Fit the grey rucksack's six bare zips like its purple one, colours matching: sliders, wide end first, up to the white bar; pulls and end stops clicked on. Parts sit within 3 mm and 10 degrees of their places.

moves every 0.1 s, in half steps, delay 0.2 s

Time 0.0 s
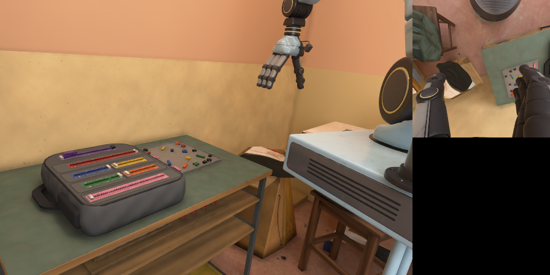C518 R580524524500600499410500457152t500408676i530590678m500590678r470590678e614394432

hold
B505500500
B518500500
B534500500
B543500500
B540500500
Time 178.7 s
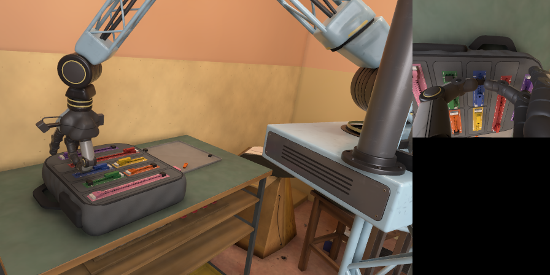C518 R418590431489599511429485569010t500481657i530606670m500515660r470605671e504435413

hold
R502504501
hold
hold
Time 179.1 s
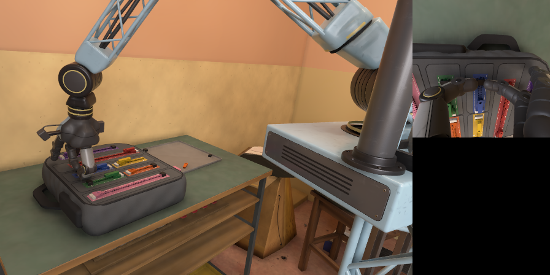C518 R418593431489599511430484569010t500481657i530606670m500515659r470605671e502437413

R500506500t500504498i500501500m500494497r500502499
R500510500t500511494i500502499m500483491
R500518500t500519489i500499501m500473482r500500501
R500526500t500522486i500495503m500468477r500495503
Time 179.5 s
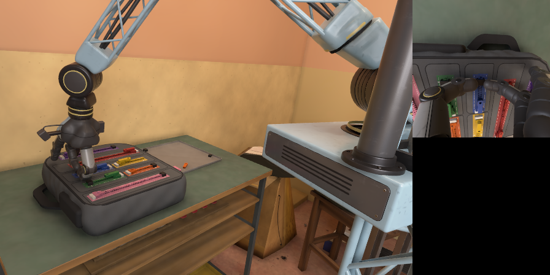C518 R418593431489599511430484569010t500481657i530607670m500515659r470607670e502437413

R500526500i500493504m500467477r500494503
Ri500494503r500496502
Ri500495503r500495502
Ri500495502r500494503
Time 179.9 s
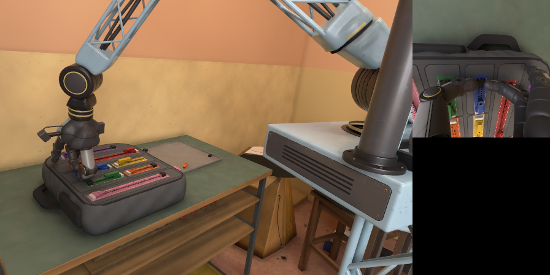C518 R418593431489599511430484569011t500482657i530601673m500516658r470601673e502438413

hold
R500514500
R500506500i500498501r500498501
R500498500
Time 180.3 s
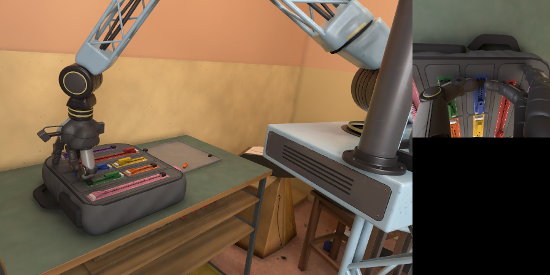C518 R418593431489599511430484569010t500482657i530596675m500515658r470596676e502438413

R500492500
R500492500
hold
hold
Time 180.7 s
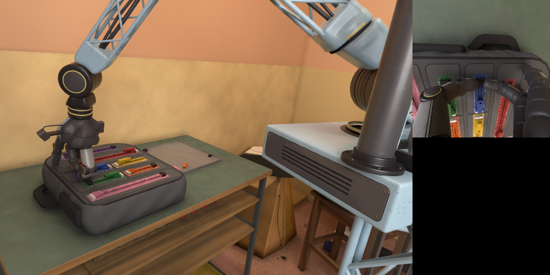C518 R418593431489599511430485569009t500482658i530595676m500514660r470595676e502437413

Rt500512493m500482489
Rt500500499m500499500
Rt500499500m500501500
hold
R502498501t500498500m500502499
Rt500497500i500509496m500503500r500508496
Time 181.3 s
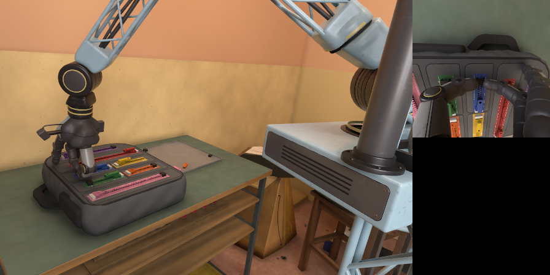C518 R418592431489599511430484569010t500481658i530595676m500514661r470595676e502437413

Ri500517491m500504500r500517491
Rt500499499i500520488r500517490
Ri500519487r500516489
Ri500513490r500513490
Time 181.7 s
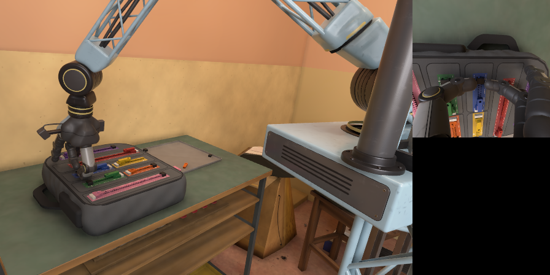C518 R418592431489599511430484569015t500479658i530603673m500517660r470603673e503437413

Ri500508493r500511491
Ri500504497
Ri500505496r500504497
hold
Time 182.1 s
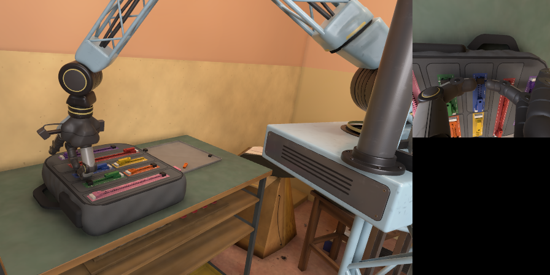C518 R418592431489599511430484569017t500479657i530620661m500519660r470622659e503437413

Ri500502498
R502488501500502500500
R505468504500504500500
R521454518500520500500
